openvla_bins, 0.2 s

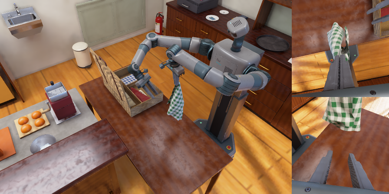R 67 -14 1635, 62 76 20, -56 60 -57, 40. L 200 -93 1405, 17 62 77, -50 -61 61, 1. Base. Camera 1403, -1 -70 -71

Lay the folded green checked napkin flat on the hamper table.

127 130 126 129 126 125 79 128 128 128 127 142 145 0 128 128 128
